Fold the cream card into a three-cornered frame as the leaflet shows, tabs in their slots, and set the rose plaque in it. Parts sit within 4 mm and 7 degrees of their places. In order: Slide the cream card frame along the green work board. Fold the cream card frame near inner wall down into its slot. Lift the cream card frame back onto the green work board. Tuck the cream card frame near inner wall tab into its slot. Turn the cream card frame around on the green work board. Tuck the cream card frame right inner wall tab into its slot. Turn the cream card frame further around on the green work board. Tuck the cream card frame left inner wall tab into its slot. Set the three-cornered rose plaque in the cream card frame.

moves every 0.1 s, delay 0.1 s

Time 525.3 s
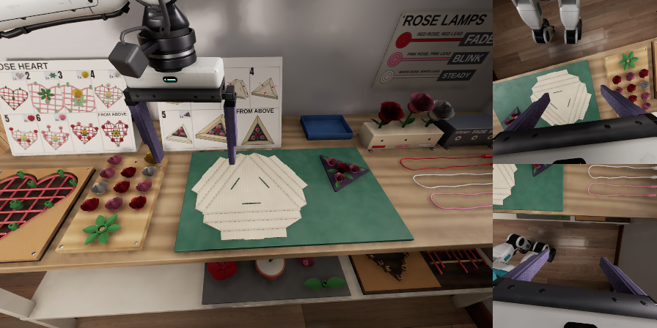C545 R620568275495600505600505505125e629512197 L478575329502600497400502496128e406515304 E513544

R467538505507474505460 L517523530498474498500
R466536506508474505460 L518523531497473498500
R465535506508474505460 L517524531498473498500e520508510
R462532507509474505460 L517524530498474498500e519507508
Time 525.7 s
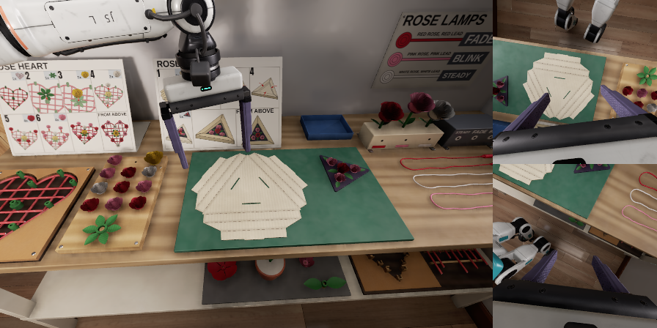C545 R603586278482598513586509550063e633530197 L486587344507600494413503452128e416519309 E513544

R461529506510474505460e502538502 L517523530498474497500e511504503
R460526506511475505480e500529501 L517524531498474497500e521515509
R459524505511476504500e499525501 L517524531498474498500e523518508
R457522506512475504500e499533503 L517525529498474498500
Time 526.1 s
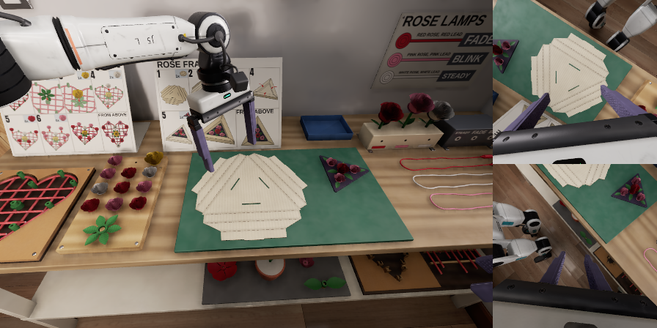C545 R588596280471594519564504577048e634543198 L493596355512599493435503424128e426525313 E513544

R456519506513475505500 L516523527498474498500
R455518505514476505500 L514525524498474498500
R454516505515477505500 L512526521499475498500
R454514503515478505500 L509527516499476498500
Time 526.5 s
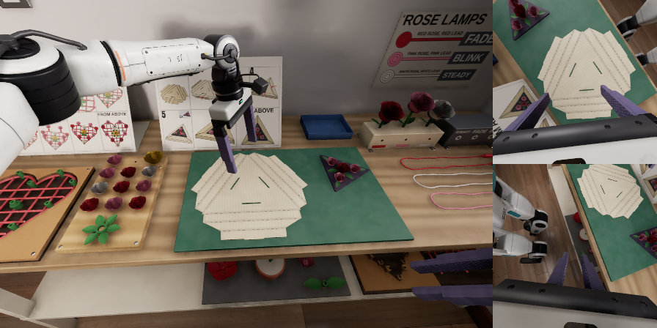C545 R568604282457587525531489594032e632559200 L499607366517598495469501405128e436532315 E513544

R454511502515478506500 L506529510498477498500
R454509501516478506500 L503528506498479498500
R455507501517479506500 L501517503500488499500
R455506500517480506500 L500505501501496499500
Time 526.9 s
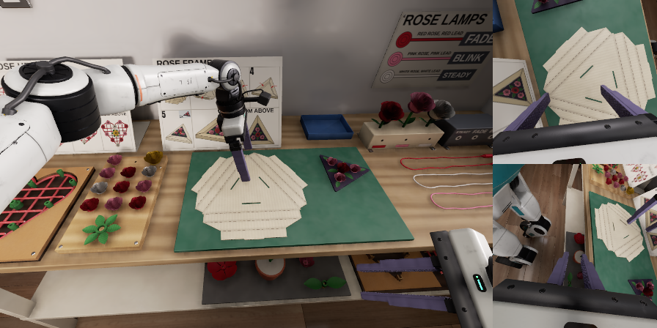C545 R547609283441576527500466594032e626573202 L501618369520598498497499400128e438538315 E513544

R458506499517482505500
R462508499516484505500
R469512498513487505500
R476516498510490504500
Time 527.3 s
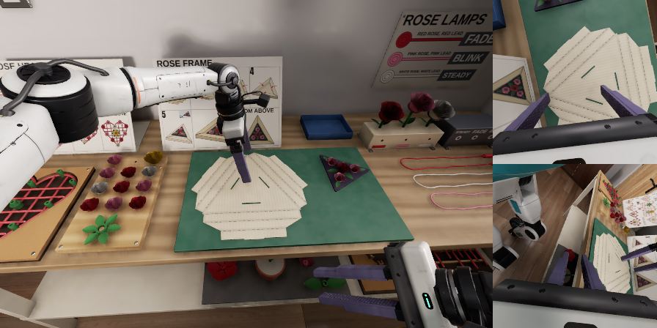C545 R529614282427563527480443580032e620584203 L501618369521598499498499400128e437538316 E513544

R483521499507493502500
R490524500504495501500
R495515499
R499505500
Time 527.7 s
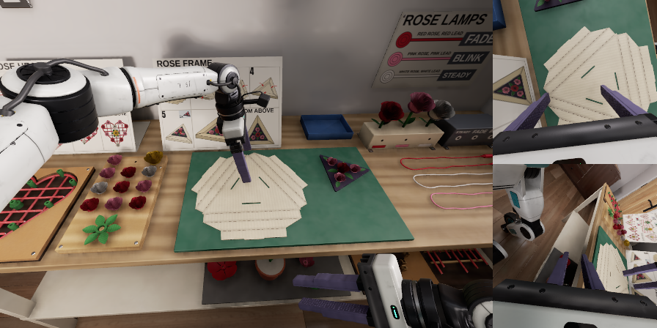C545 R525621282425560526476439575032e616589202 L501618369521598499498499400128e437538316 E513544

hold
R500500500
L500502501
L500510502499500500500
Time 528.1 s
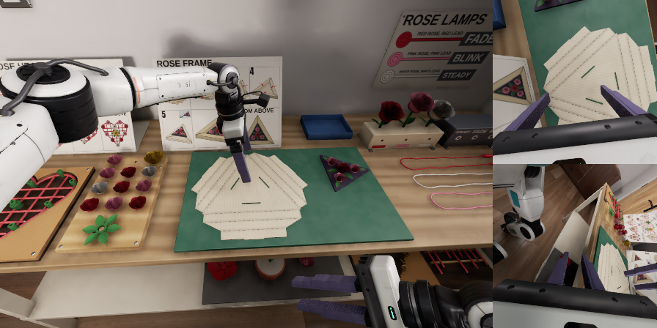C544 R525621282425561526476439575032e616589202 L501618369521598499498499400128e437538316 E513544

L500518502498500500500
L501517501
L501512501
L500509500
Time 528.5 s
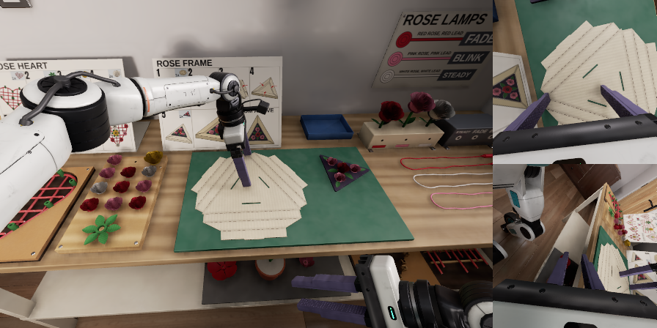C544 R525621282425561526476439575032e616589202 L501625370521598497498498400128e440542316 E513544

L500509499
L500509491499498498500
L501508482499495495500
L501508474498494493500
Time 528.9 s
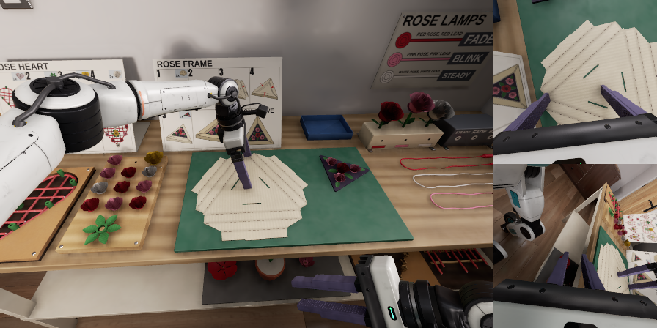C544 R525621282425561526476439575032e616589202 L502625366526596501503500400128e434541315 E513544

L502507470498493492500
L502507469498492492500
L502508468498492492500e470498493
L502508468499492492500e472497492
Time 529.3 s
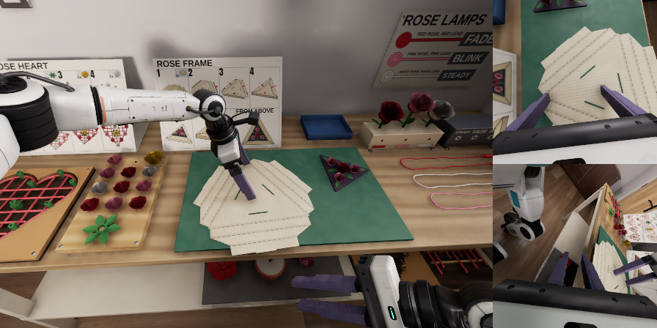C544 R525621282425561526477439575032e616589202 L503625357537593505514500401128e419539313 E513544

L502508468499493492500
L502508469499493492500
L502508471499493493500
L501508473499494495500
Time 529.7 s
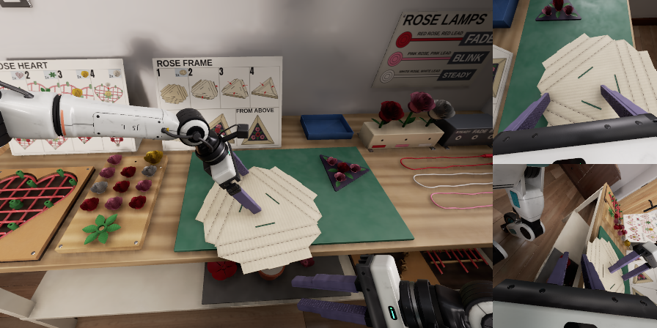C544 R525621282425561526476439575032e616589202 L504624345549586513526500404128e408538309 E513544

L501508476498496496500
L500508484498498497500
L500508490
hold
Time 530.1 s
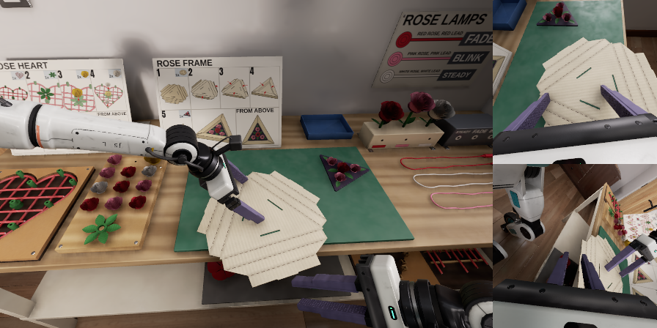C544 R525621282425561526476439575032e616589202 L504624341552584516529500404128e404538307 E513544

hold
L496508489497500501500
L494508484
L494508487
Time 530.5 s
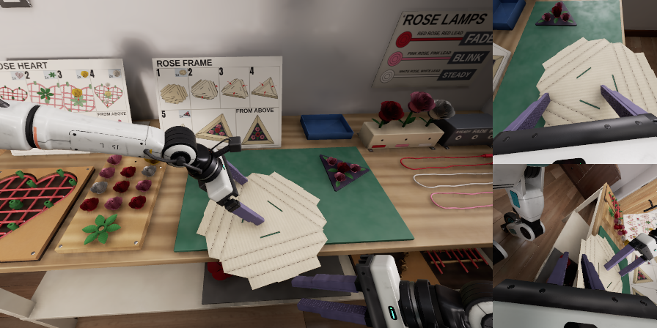C544 R525621282425561526476439575032e616589202 L503624338552584516529500404128e403538306 E513544

hold
hold
R500507506505500502500
R499512511509500503500
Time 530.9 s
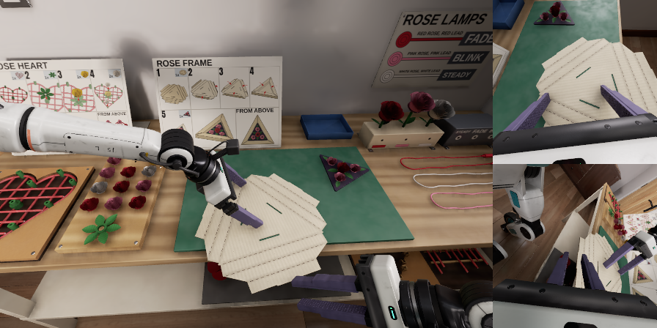C544 R525622283424559528477436573032e615589201 L503624338552584516529500404128e402538306 E513544

R497511514508500503500
R496506515506500502500
R496502516
R495499515e490510512
